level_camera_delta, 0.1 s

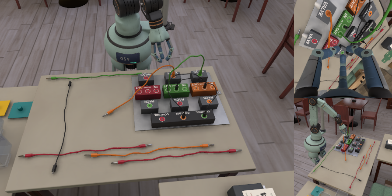R 83 655 803, 24 93 -26, 17 -31 -94, 20, tips 0 -18 147, 16 9 147, -16 9 147. Base. Camera 884, 1 76 65, 100 -1 0

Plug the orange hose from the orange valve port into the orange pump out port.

R474498476493528489500t500499500i500501499m500501499 B500500500
